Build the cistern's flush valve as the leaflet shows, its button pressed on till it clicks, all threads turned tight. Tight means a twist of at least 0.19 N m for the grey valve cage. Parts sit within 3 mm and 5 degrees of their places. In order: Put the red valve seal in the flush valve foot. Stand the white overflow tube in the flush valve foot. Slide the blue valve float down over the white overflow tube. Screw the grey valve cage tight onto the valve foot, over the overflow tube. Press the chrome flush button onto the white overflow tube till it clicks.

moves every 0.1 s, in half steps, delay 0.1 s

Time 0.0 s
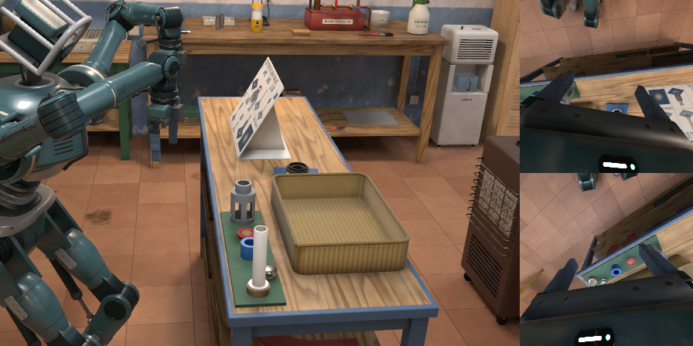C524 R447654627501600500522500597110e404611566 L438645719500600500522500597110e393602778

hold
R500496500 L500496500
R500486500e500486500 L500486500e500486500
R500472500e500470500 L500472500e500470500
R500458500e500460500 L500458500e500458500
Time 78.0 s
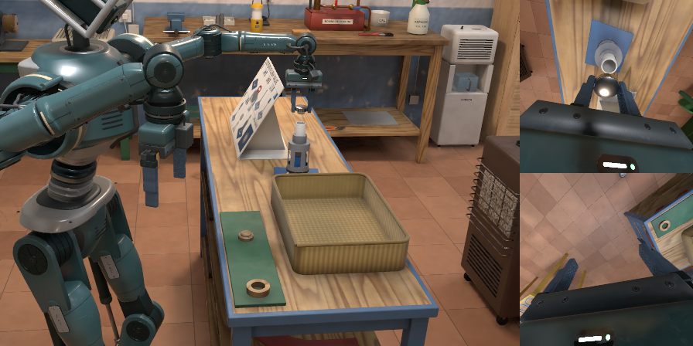C524 R465621504500600500527500596110e397598496 L540665742500600500400500496040e465612744

L500526484
L499526494
L500524498
L500520500
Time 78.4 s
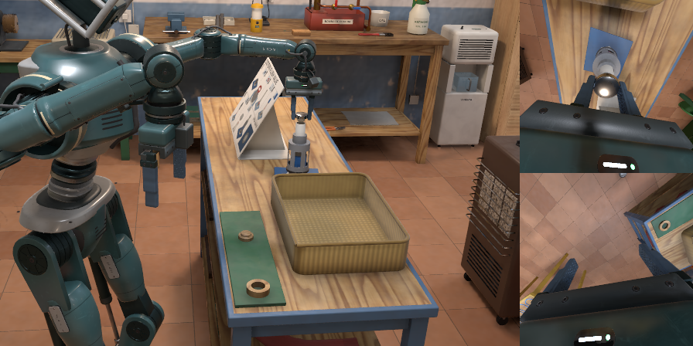C524 R465621504500600500527500596110e397598496 L540670738500600499400500496040e465613745

L500520500
L500524500
L500526500
L500530500
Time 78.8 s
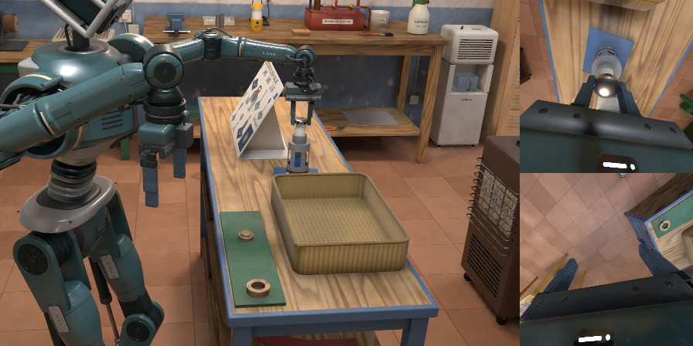C524 R465621504500600500527500596110e397598496 L540674738501600499400501496040e465614745

L500538502
L500540504
hold
hold
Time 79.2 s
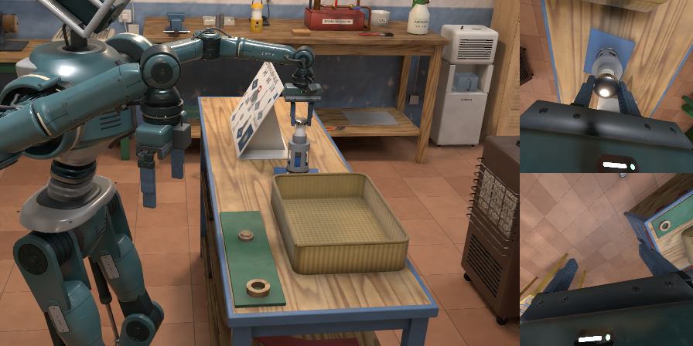C524 R464621504501600500527499596110e397598496 L540674738503600499400503496040e465614745

L498522502
L498508502
L498496502
L498486500
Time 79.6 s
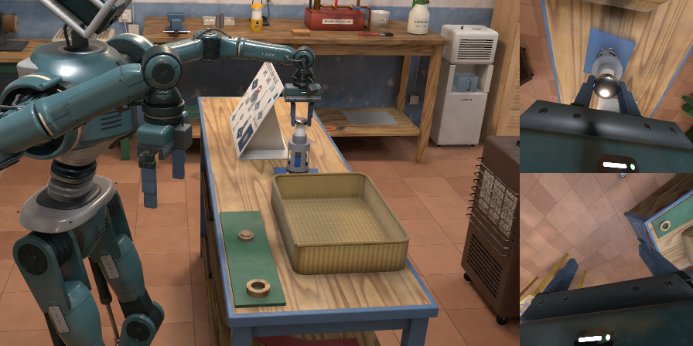C524 R465621504500600500527500596110e397598496 L540675738502600498400502496040e464615745

L498484500
hold
hold
hold
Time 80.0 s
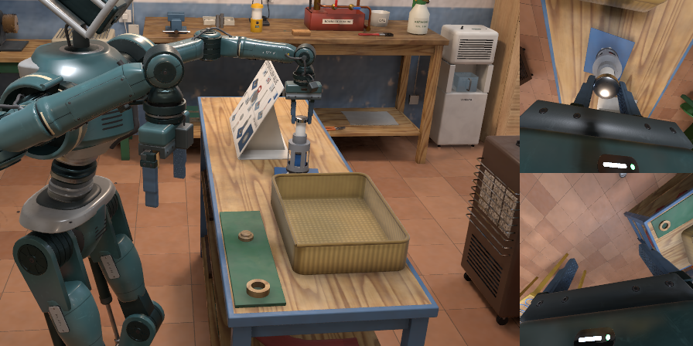C524 R465621504500600500527500596110e397598496 L540673738502600499400502496040e464614745

L498508500
L498514500
L498512500
hold
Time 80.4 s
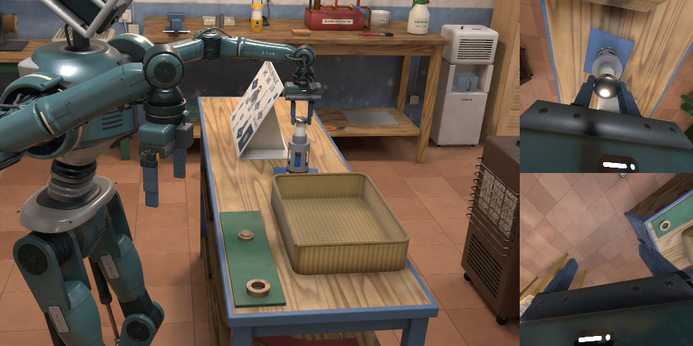C524 R465621504500600500527500596110e397598496 L540674738502600498400502496040e464614745

hold
hold
L498500500500500502535
hold
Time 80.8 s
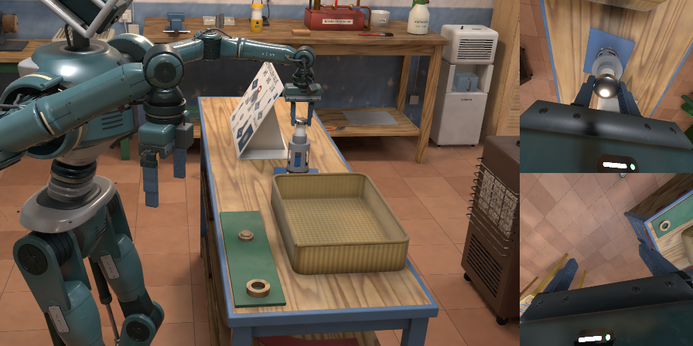C524 R465621504500600500527500596110e397598496 L540675738502600498400502496041e464615745

hold
hold
hold
hold
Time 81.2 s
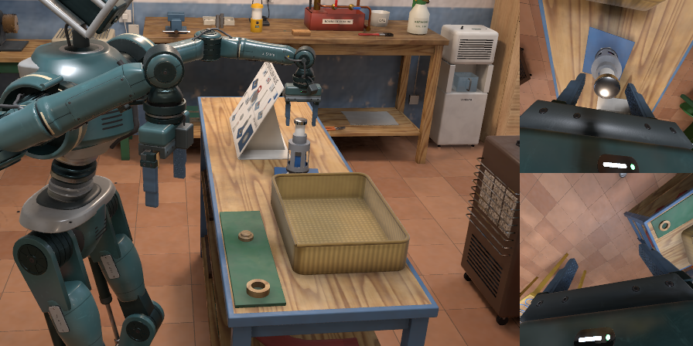C524 R465621504500600500527500596110e397598496 L540675738501600499400501496075e465615745

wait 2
L500490500
L500472500
L496448498
L489426493
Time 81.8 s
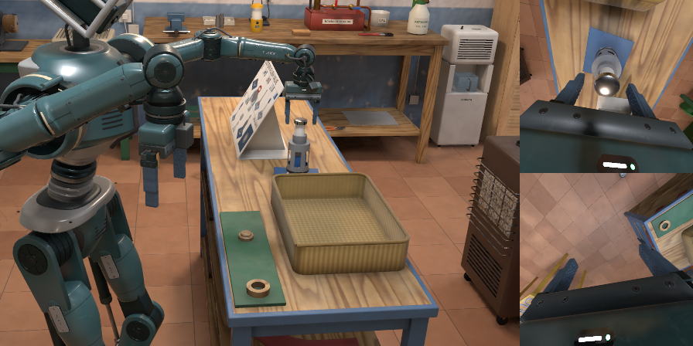C524 R465621504500600500527500596110e397598496 L540672738501600499400501496075e464614745

L470416485502500502500
L449416478
L439426473502500502500
L438432471
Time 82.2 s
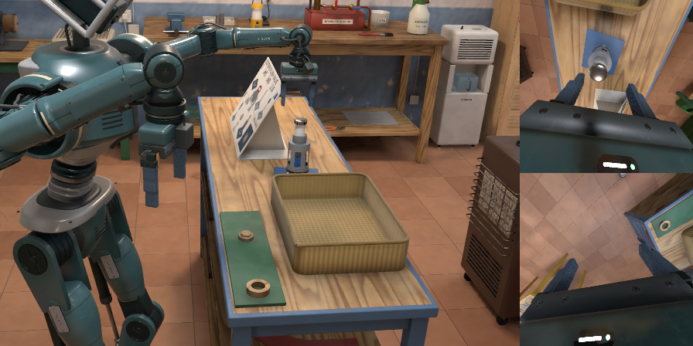C524 R465621504500600500527500596110e397598496 L534655735500600500400500496075e460611748

L449444476500500504500
L464460482
L479478488
hold
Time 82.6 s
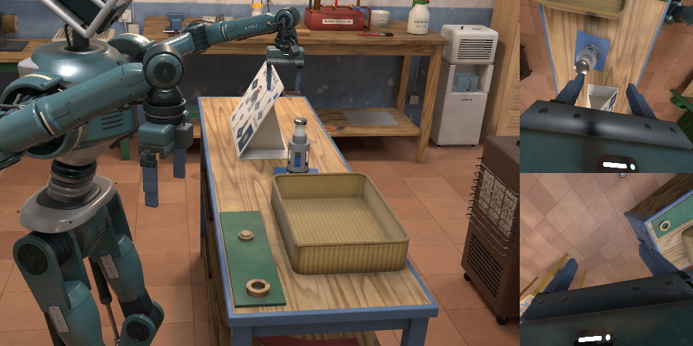C524 R465621504500600500527500596110e397598496 L523643730499600501400499496075e455611751

L498498500
hold
hold
hold
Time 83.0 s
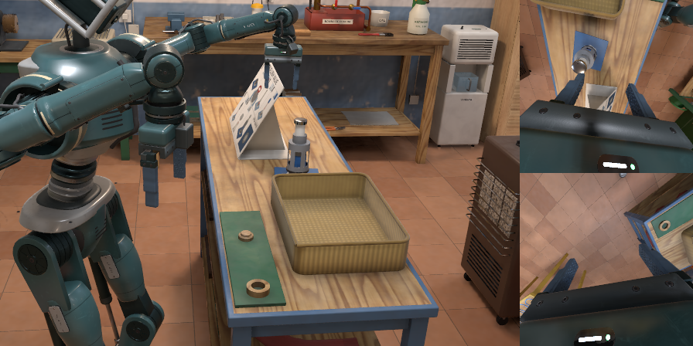C524 R465621504500600500527500596110e397598496 L521642730499600500400499496075e454611751

hold
hold
hold
hold
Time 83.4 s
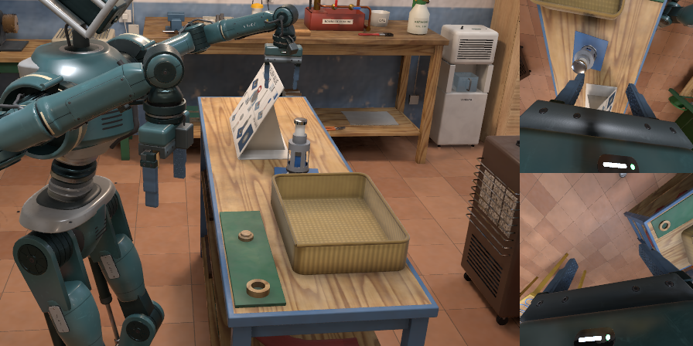C524 R465621504500600500527500596110e397598496 L521642730499600500400499496075e454611751

hold
hold
hold
hold
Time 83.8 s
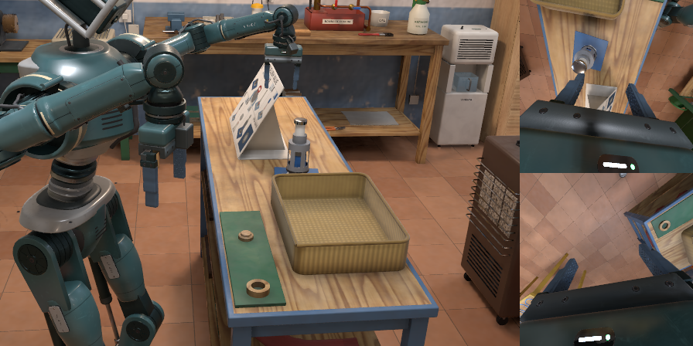C524 R465621504500600500527500596110e397598496 L521642730499600500400499496075e454611751

done
